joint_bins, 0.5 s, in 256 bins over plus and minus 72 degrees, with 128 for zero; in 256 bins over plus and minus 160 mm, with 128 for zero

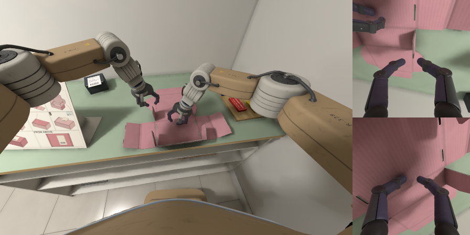R joints 84 1 -94 58 -64 0 75, 480 -8 23, 11 32 -94, 30 89 34, 21, tips 0 -18 145, 0 20 147. L joints 95 11 -93 64 -73 -4 64, 541 113 102, 28 -16 -95, -14 97 -20, 26, tips 0 21 146, 0 -21 147. Torso joints 464. Base. Head -2 51. Camera 98 -3 528, 63 -2 -78, -3 -100 0

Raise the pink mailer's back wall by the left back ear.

128 128 128 128 128 128 128 89 128 127 127 128 128 128 129 124 125 124 127 128 124 52 128 128 128 128 128 127 128 128 128 128 128 128
